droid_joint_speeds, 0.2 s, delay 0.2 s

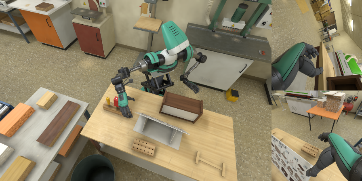R joints 107 85 -53 67 92 -83 27, 496 -598 371, 32 48 -82, 84 -55 1, 96, tips 15 -19 119, 21 112 120, 4 113 122, -13 114 117, -28 111 98. L joints 25 66 -80 133 -66 -87 -142, 406 196 40, 89 -43 17, -46 -85 27, 44, tips 15 -17 124, 21 -76 125, 4 -76 125, -12 -77 121, -27 -79 109. Torso joints 187. Base. Camera 926 -806 1209, -53 28 -80, 43 90 3

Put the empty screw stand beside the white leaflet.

done
